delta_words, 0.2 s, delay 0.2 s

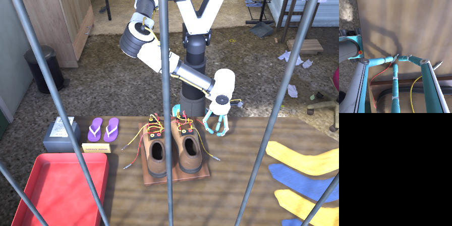R 187 1022 863, -1 100 1, -46 0 -89, 18, tips 0 -15 199, 14 8 199, -14 7 200. Base. Camera 1835, -1 72 69, 100 2 0

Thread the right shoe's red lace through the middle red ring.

R up 8 cw 1 close 8t500504499i495498498m506497498 B500500500
